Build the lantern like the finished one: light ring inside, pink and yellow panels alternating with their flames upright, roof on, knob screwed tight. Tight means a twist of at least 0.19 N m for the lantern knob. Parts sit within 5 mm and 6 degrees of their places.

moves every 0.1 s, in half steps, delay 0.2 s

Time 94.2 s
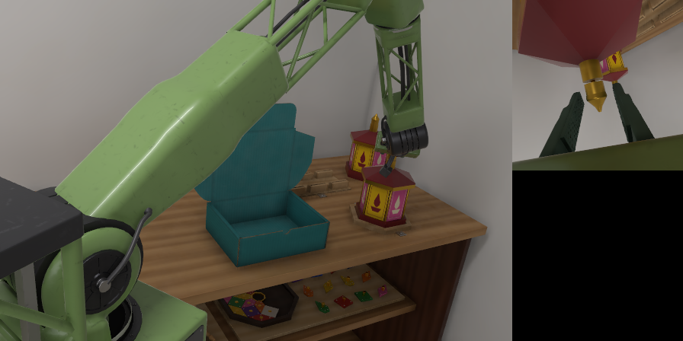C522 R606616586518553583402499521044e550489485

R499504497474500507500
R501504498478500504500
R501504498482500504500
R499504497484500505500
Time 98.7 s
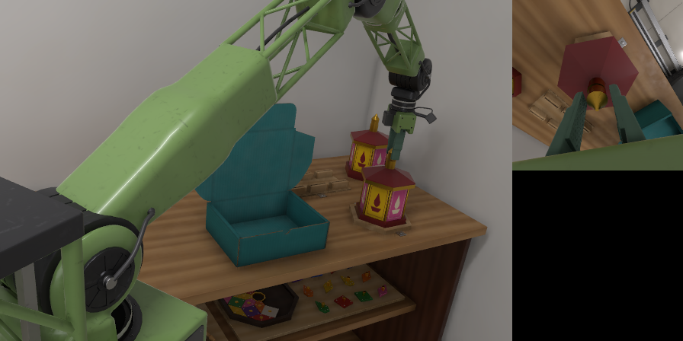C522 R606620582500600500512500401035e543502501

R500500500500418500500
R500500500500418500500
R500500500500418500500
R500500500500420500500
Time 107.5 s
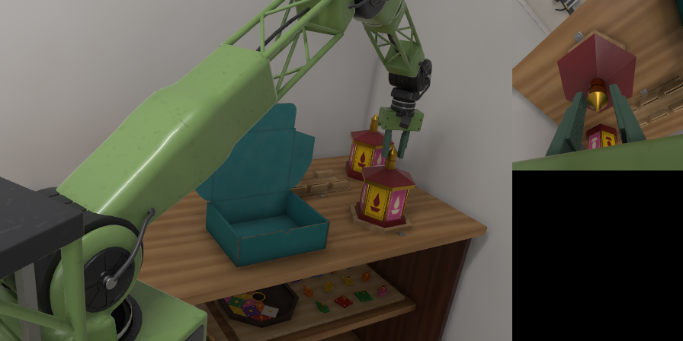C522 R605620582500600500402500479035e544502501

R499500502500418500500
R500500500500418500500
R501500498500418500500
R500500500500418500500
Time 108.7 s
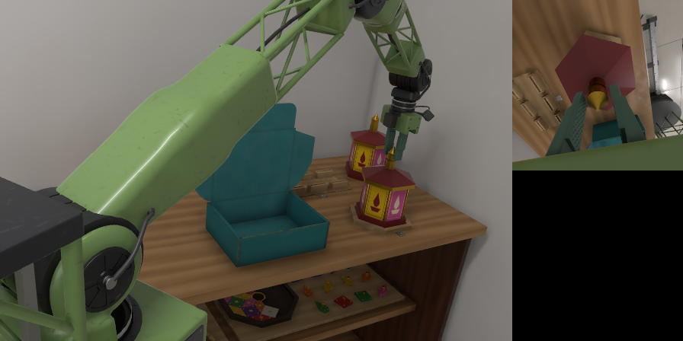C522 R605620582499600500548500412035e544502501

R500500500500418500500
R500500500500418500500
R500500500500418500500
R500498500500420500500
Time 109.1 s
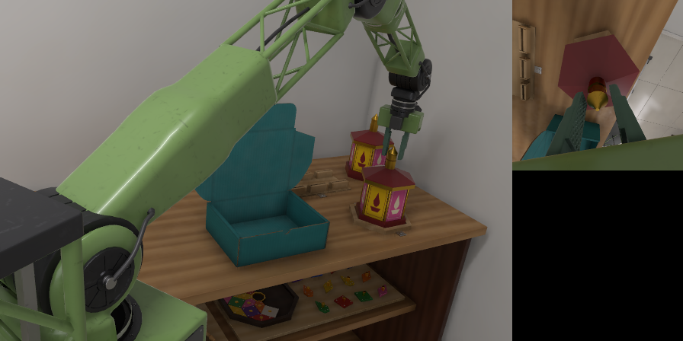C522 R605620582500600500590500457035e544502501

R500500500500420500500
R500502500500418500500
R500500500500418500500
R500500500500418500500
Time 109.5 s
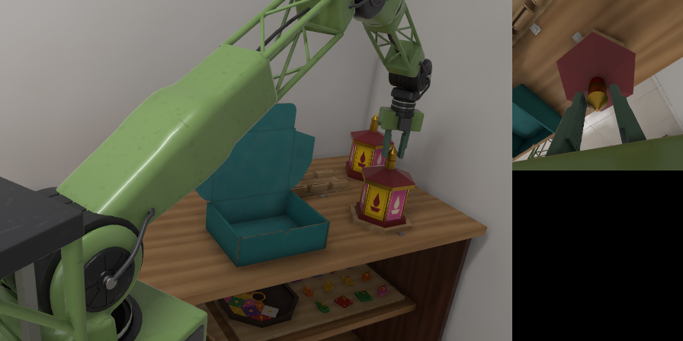C522 R605620582500600500599500517035e544502501

R500500500502418501500
R500500500502418501500
R500500500500418500500
R500500500500418500500
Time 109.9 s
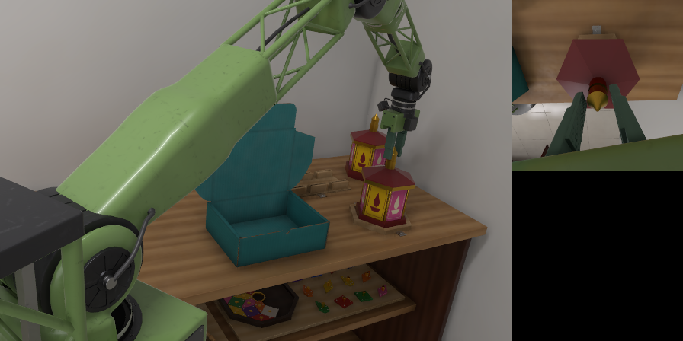C522 R605620582499600500570500571035e544502501

R500500500500418500500
R500498500501418498500
R499500502501418498500
R500500500500420500500
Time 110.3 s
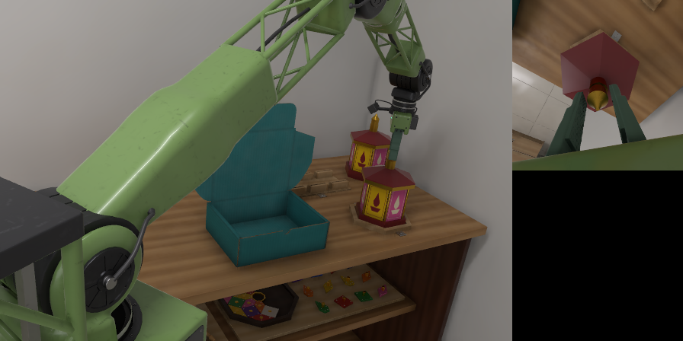C522 R606620582499600500516500599035e544502501

R501500498500420500500
R500500500500418500500
R500500500500430500500
R500502500500462500500
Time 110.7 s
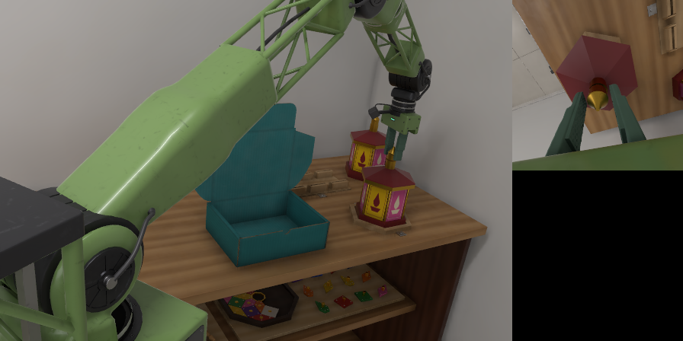C522 R606620582500600500456500590035e544502501

R500500500
hold
R500500500500502500486
hold
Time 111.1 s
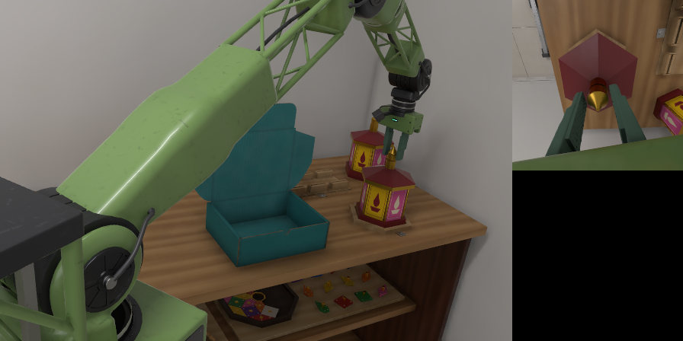C522 R605620582500600500435500576035e544502501

hold
hold
hold
hold
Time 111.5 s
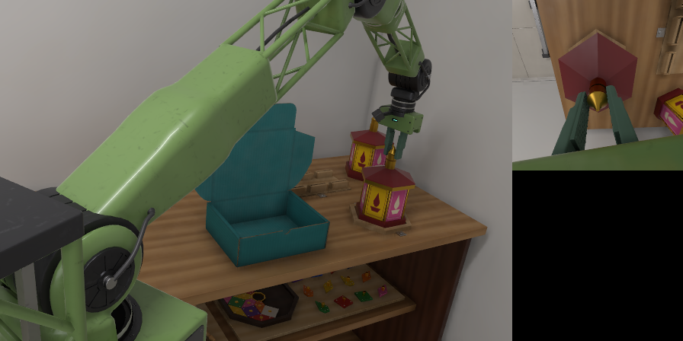C522 R605620582500600500435500576026e543502501

R500500500500512500493
R500500500500544500504
R500500500500570500500
R500500500500580500500
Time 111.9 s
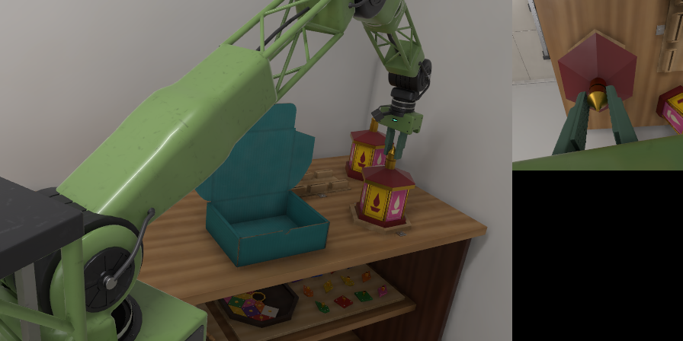C522 R605620582500600500442500581026e543502501

R500500500500582500500
R500500500500582500500
R500500500500582500500
R500500500500582500500
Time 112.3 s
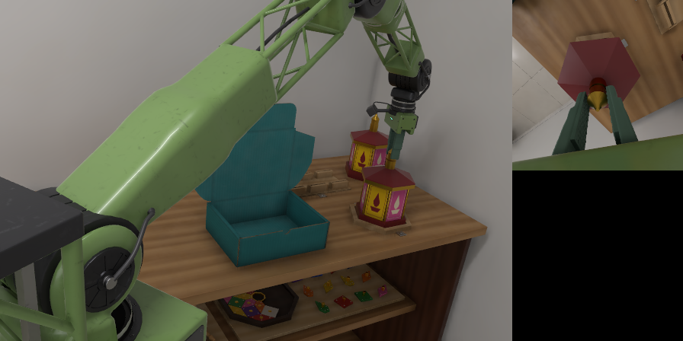C522 R605620582500600500498500600026e543502501

R500500500500582500500
R500500500500582500500
R500500500500582500500
R500500500500582500500
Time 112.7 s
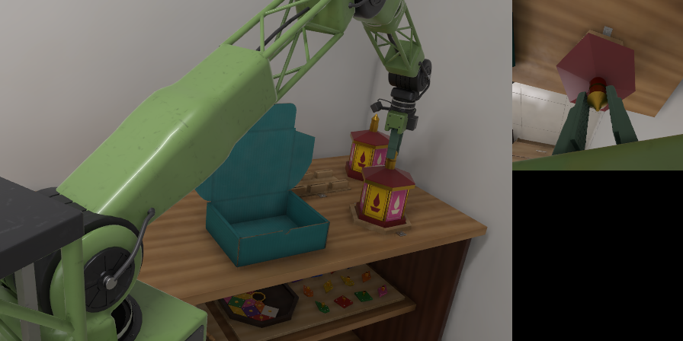C522 R605620582500600500557500582026e543502501

R500500500500582500500
R500500500500582500500
R500500500500582500500
R500500500500582500500
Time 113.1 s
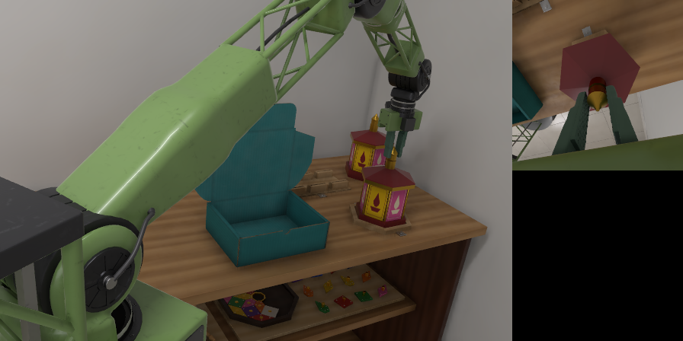C522 R605620582500600500594500534026e543502501

R500500500500582500500
R500500500500582500500
R500500500500582500500
R500500500500582500500
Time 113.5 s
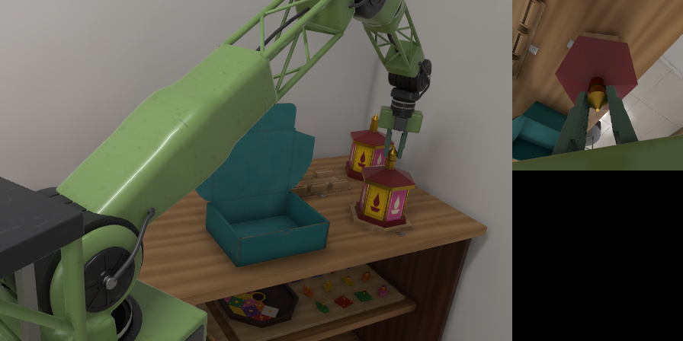C522 R605620582500600500596500473026e543502501

R500500500500582500500
R500500500500582500500
R500500500500582500500
R500500500500582500500
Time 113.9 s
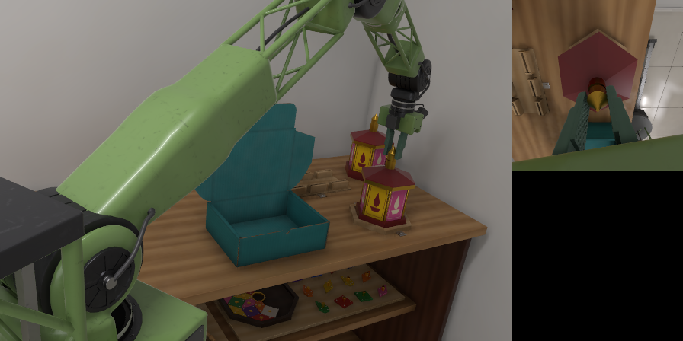C522 R605620582500600500563500422026e543502501

R500500500500582500500
R500500500500582500500
R500500500500582500500
R500500500500582500500
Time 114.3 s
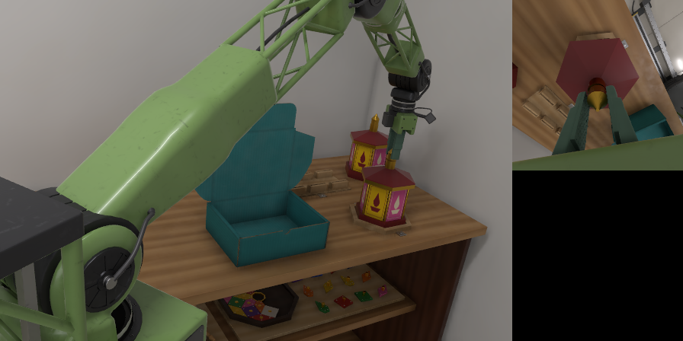C522 R605620582500600500505500400026e543502501

R500500500500582500500
R500500500500582500500
R500500500500582500500
R500500500500582500500
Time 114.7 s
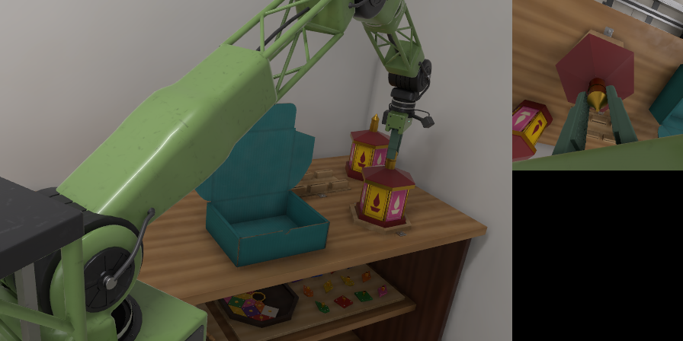C522 R605620582500600500446500416026e543502501

R500500500500582500500
R500500500500582500500
R500500500500582500500
R500500500500582500500
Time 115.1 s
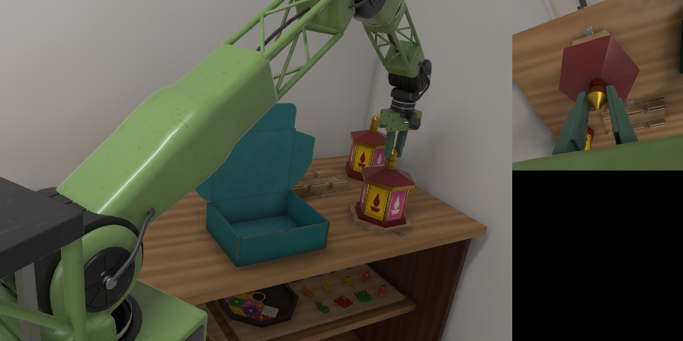C522 R605620582500600500407500463026e543502501

R500500500500582500500
R500500500500582500500
R500500500500562500500
R500500500500530500500
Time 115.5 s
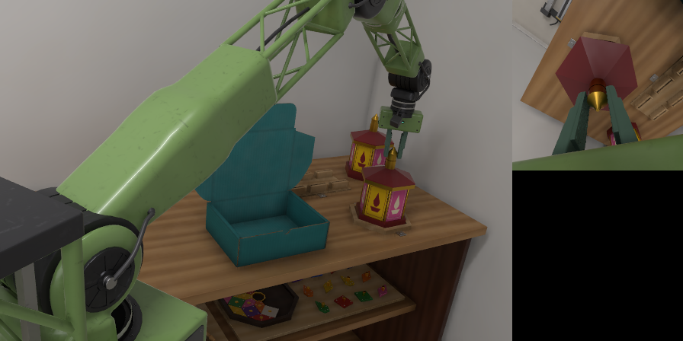C522 R605620582500600500403500524026e543502501

hold
hold
hold
R500500500500500500510
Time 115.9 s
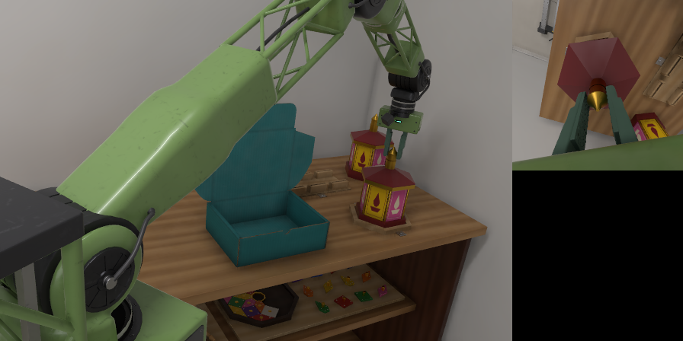C522 R605620582500600500410500543026e543502501

R500500500500500500509
hold
hold
R500500500500494500500
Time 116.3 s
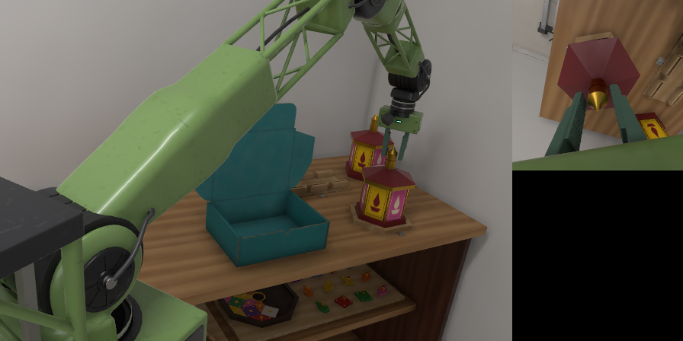C522 R605620582500600500410500544035e543502501

R500500500500464500500
R500500500500434500500
R500500500500420500500
R500500500500418500500
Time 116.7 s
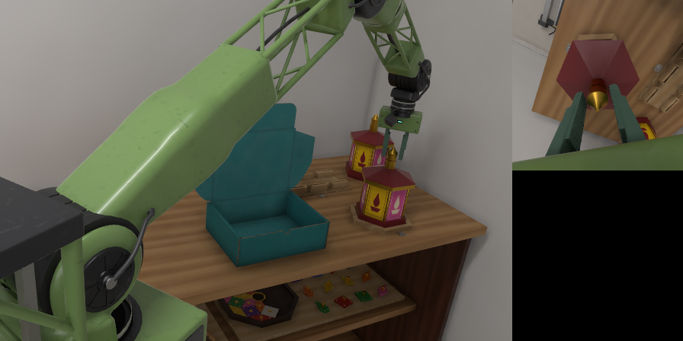C522 R605620582500600500404500526035e543502501

R500500500500418500500
R500500500500418500500
R500500500500418500500
R500500500500418500500
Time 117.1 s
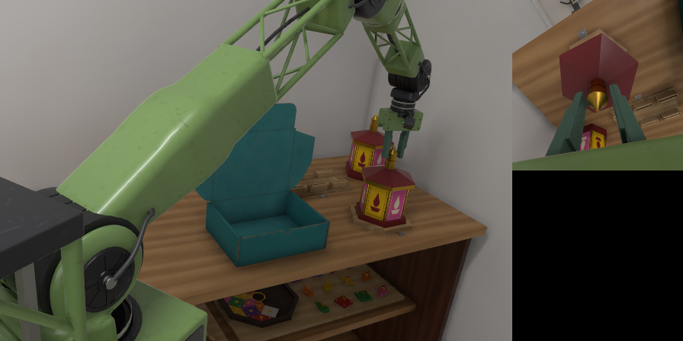C522 R605620582500600500406500465035e543502501

R500500500500416500500
R500500500500416500500
R500500500499418502500
R500500500499418502500
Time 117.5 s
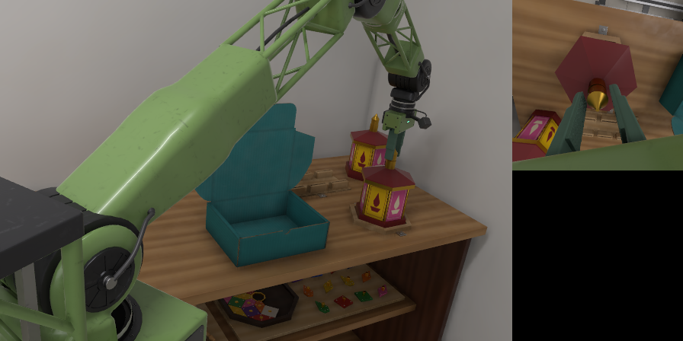C522 R605620582500600500445500417035e543502501

R502500501500418500500
R500500500502418501500
R500500500502418501500
R500500500500418500500
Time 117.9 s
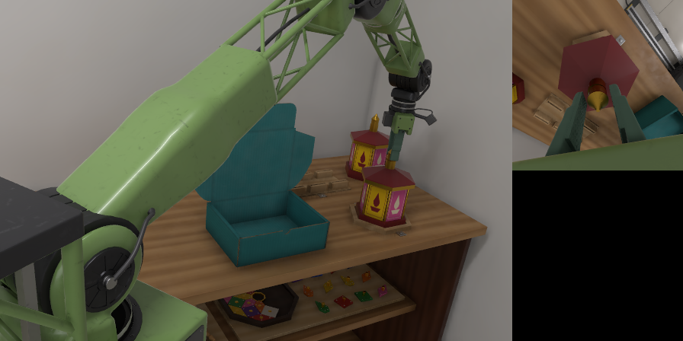C522 R605620582500600500504500400035e544503501

R500500500501416498500
R500500500500416500500
R500500500500418500500
R500500500500418500500
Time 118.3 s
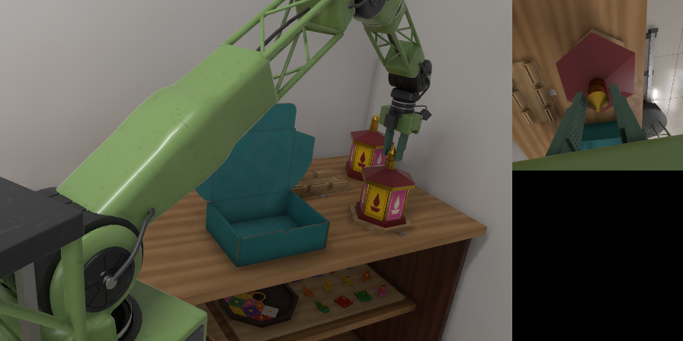C522 R605620582500600500562500421035e544502501

R500500500500418500500
R500500500500418500500
R500500500500418500500
R500498500500418500500
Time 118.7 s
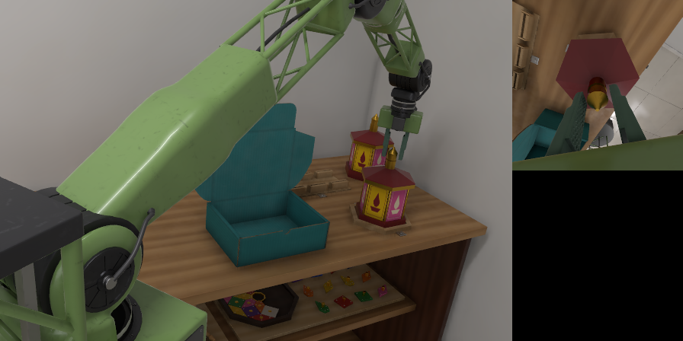C522 R605620582500600500596500472035e544503501

R500500500500418500500
R500502500500418500500
R500500500502416501500
R500498500502416501500
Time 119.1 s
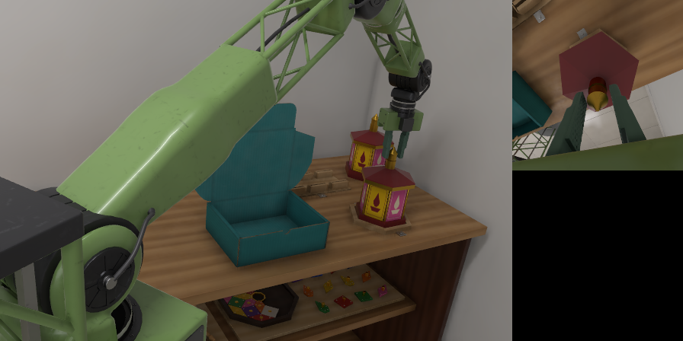C522 R605620582500600500594500534035e544503501

R500500500500418500500
R500500500501418498500
R500500500501418498500
R500500500500418500500
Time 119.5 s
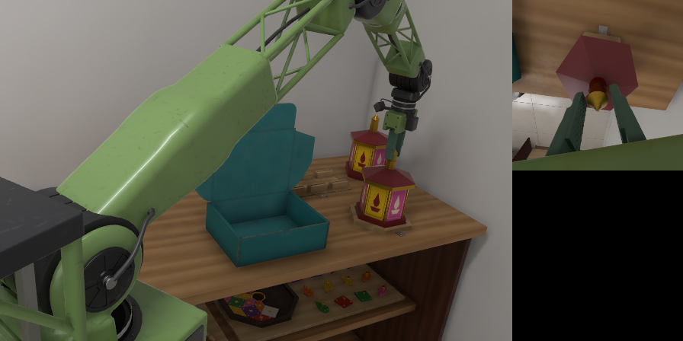C522 R605620582499600500556500583035e544503501

R500502500500418500500
R500500500500418500500
R500498500500418500500
R500500500500416500500
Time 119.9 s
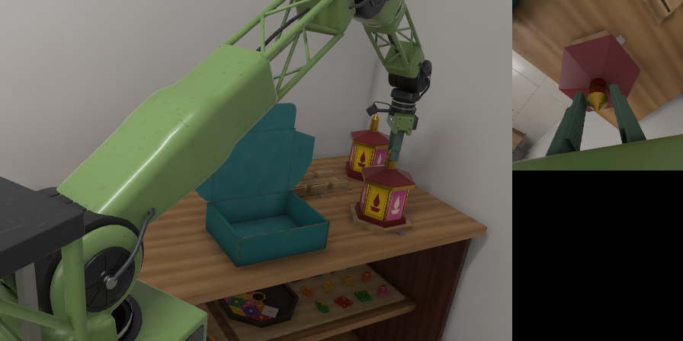C522 R605620582500600500498500600035e544502501

R500502500500416500500
R500498500500436500500
R500500500500470500500
hold
